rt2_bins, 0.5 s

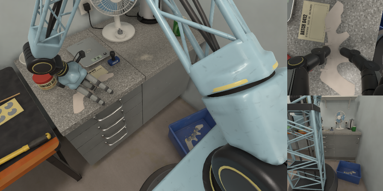R 708 34 787, 10 -45 -89, -99 -15 -3, 20, tips 0 -22 176, 30 125 157, 0 21 178, -30 125 157. Camera 141 196 1406, 45 -39 -80, -67 -75 0

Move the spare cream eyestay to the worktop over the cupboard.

0 128 129 123 128 128 128 219 128 128 128 128 128 128 128 128 128 128 128 128
